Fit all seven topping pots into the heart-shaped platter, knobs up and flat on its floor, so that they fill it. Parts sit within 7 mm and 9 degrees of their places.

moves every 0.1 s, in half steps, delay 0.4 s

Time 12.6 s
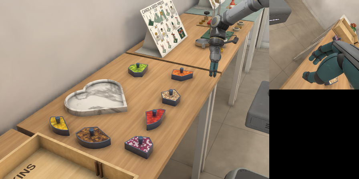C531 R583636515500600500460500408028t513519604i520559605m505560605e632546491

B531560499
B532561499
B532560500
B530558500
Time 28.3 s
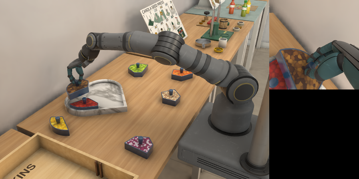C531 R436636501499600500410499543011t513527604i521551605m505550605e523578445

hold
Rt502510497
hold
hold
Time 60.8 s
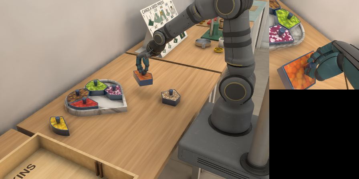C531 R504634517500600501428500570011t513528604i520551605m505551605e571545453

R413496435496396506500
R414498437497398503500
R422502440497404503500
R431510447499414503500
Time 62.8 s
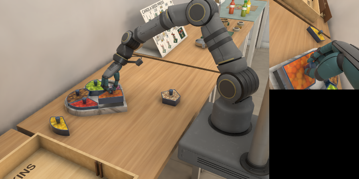C531 R473641493499600500415499447011t513528604i520551605m505551605e554558475

R500514500
R500514500
R500514500
R503514501
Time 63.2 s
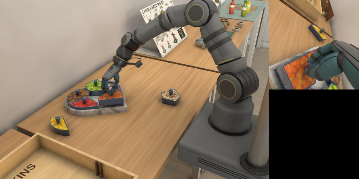C531 R473644493499600501415500447011t513528604i520551605m505551605e553559475

R503514501
R504514498
R502514499
R502514499m500494497
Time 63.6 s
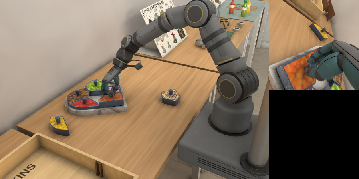C531 R473646493499600501415500447011t513528604i520551605m505551605e553560476

R500512500
hold
hold
hold
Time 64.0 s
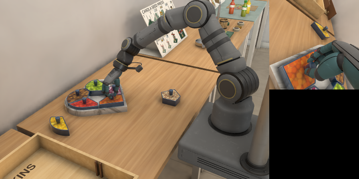C531 R473648493499600501415500447011t513528604i520551605m505551605e553560477

R501500502t500506498i499497499m500497498
R501498502t500501500i500499500m500499500
R501492502t500499500i500501500m500501500
R501484502t500499500i500502500m500501500
R500466500t500498500i500502500m500502500
R503450501500498500500t500498500i500503500m500503500
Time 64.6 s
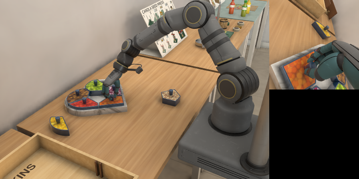C531 R473650493499600501415500447011t513527604i520551605m505551605e552561477

R512440503500492500500t500494500i500506500m500507500
R525438509500484500500i500506500
R553448516500468500500
R578460525498452501500
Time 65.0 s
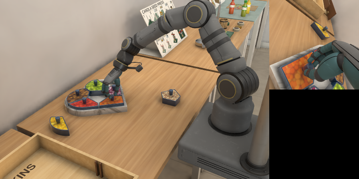C531 R473647493499600501415500447016t513525605i520553605m505553605e553560477

R609478536497434499500
R629488542497420499500
R643496545499412498500
R649498547499408498500
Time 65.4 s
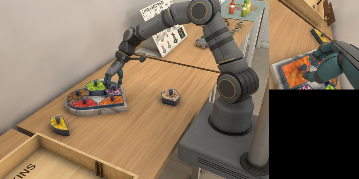C531 R480637495499600502423500436027t513520605i520559605m505559605e557556475

R651500548499408498500
R651502548498408496500
R639502545498414496500
R623502538498424496500
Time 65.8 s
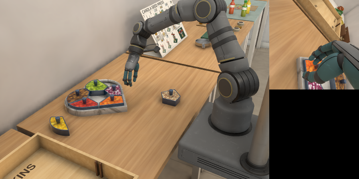C531 R500636501499600501458500409028t513519605i520560605m505559605e562557479

R595500529499442498500
R568500521499458498500
R540500513499474498500
hold
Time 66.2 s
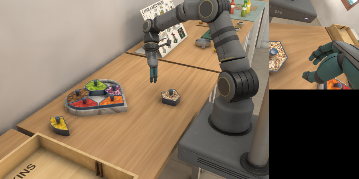C531 R520636507499600501498500400028t513519605i520560605m505559605e565557481

hold
hold
hold
hold
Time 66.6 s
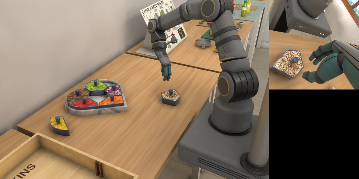C531 R530636510499600500521500402028t513519605i520560605m505559605e568557481

hold
R498502501
hold
hold
R498500501
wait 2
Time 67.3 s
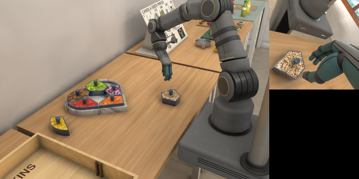C531 R531636511500600500522500402028t513519605i520560605m505559605e568557481

R505508496
R511518491
R523528482
R532538473i500499500
R532546473
R525552478t500503500i500497500m500498500
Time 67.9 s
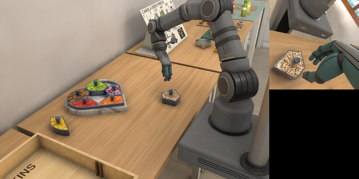C531 R531637510500600500522500402028t513519605i520560605m505559605e567557481

R514552487i500499500m500499500
R508550494t500508498i499497499m500497499
R504540498t500504500i500495500m500496500
R502530499t500503500
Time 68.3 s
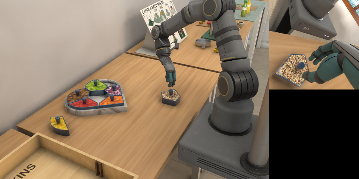C531 R536644506500600500522500402026t513520605i520558605m505559605e569556480

R500518500t500501501m500496501
Rt500503500i500495500m500496500
Rt500504500i500495500m500495500
Rt499500500i499500500m500495500
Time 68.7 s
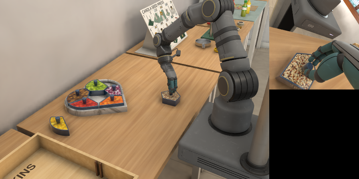C531 R537650506500600500522500402017t513525604i520554605m505556605e569558482

Rt500504499i499498499m500499499
Rt501508497i499496498m500498498
hold
Rt501508498
R500498500m500497499
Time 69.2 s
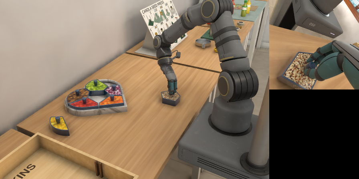C531 R537652506500600500522500402013t513526605i520551606m505551606e568558483

R500490500
R500478500
R500454500
R498432501500502500500
R492416501500508500500
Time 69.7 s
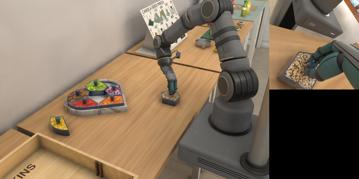C531 R537652506500600500522500402012t513527604i520551605m505551605e568559483

R480412500500518500500t501509498i499495499
R461426500500536500500t501510497m500496498
R440446498500556500500t501511497i499494498
R417468499500576500500t501510497i499493498m500495498
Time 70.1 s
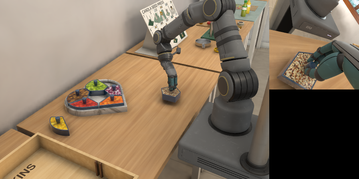C531 R537645506500600500521500402012t513527604i520551605m505551605e569556481

R401484497498592501500
R390492497498602501500
R385496497498606501500
R385498497498608501500
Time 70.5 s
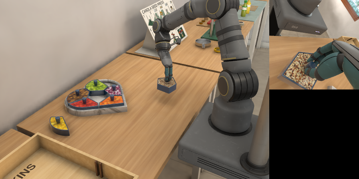C531 R530634505500600500502500400011t513528604i520551605m505551605e570553477

R385498497499608503500
R385498497499610503500
R383498496501610502500
R383498496501610502500
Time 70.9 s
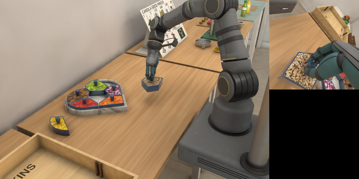C531 R514633505500600500451500413011t513528604i520551606m505551605e569553475

R385498495501610502500
R385498497501608502500
R385500497501608502500
R385498497502606504500
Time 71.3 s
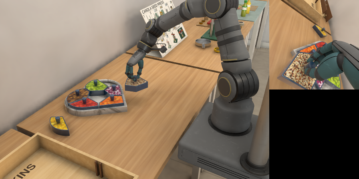C531 R496633504500600500411500454011t513528604i520551606m505551605e567551471

R387498496502602504500
R394500496504596505500
R403506496504586505500
R420516497506570504500
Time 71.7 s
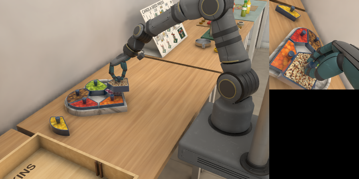C531 R477634504501600499402502517011t513528604i520551606m505551605e559550464

R443530499506550504500
R465534500505530502500
R483530501
R494520501503506501500
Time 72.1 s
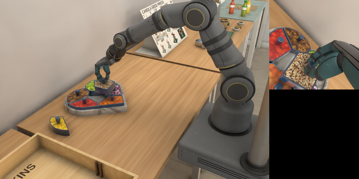C531 R461635503500600498421501561011t513528604i520551606m505551605e544555453

hold
hold
hold
hold
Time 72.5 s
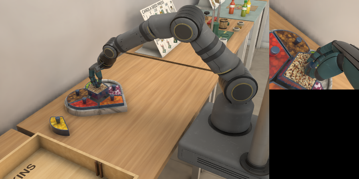C531 R457640503499600500429499571011t513528604i520551606m505551605e538559448

hold
hold
hold
hold
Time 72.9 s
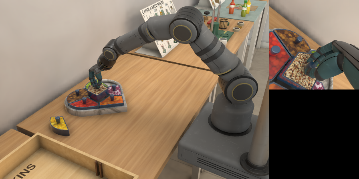C531 R457641503499600501429498571011t513528604i520551606m505551605e537560448

hold
R503498503
R506502504498500501500
R506504504496500502500
R505508502
R503512501
R501514502
R501514502
R501514502
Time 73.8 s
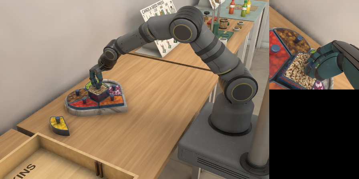C531 R457642503498600500429499571011t513528604i520551606m505551605e538560449

R503514501
R503516501m500496499
R501516502
R500514500
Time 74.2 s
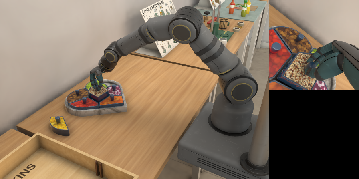C531 R457644503498600500429499571011t513528604i520551606m505551605e537561449

R500514500
R500512500
R501514502
R501512502
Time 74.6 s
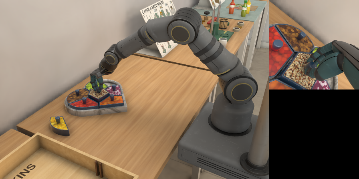C531 R458646503498600500429499571011t513528604i520551606m505551605e536561449

hold
hold
hold
hold
